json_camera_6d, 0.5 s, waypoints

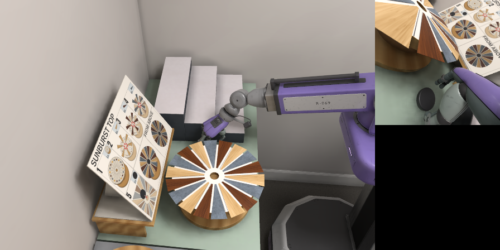R 100 74 1436, -4 61 79, -87 37 -32, 66, tips 15 7 122, 24 88 123, 6 88 123, -8 32 79, -18 32 71. Base. Camera 1109, -4 -72 -69
{"arm": {"position": [0.100, 0.074, 1.436], "rotation": [0.487, 0.707, -0.513, -0.872, 0.365, -0.325], "gripper": 0.066, "thumb": [0.015, 0.007, 0.122], "index": [0.024, 0.088, 0.123], "middle": [0.006, 0.088, 0.123], "ring": [-0.008, 0.032, 0.079], "little": [-0.018, 0.032, 0.071]}, "base": [0.000, 0.000, 0.000]}

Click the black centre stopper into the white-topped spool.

{"arm": {"position": [0.104, 0.097, 1.453], "rotation": [0.487, 0.707, -0.513, -0.873, 0.365, -0.325], "gripper": 0.066, "thumb": [0.015, 0.007, 0.122], "index": [0.024, 0.087, 0.123], "middle": [0.006, 0.087, 0.123], "ring": [-0.008, 0.031, 0.078], "little": [-0.018, 0.032, 0.071]}, "base": [0.000, 0.000, 0.000]}
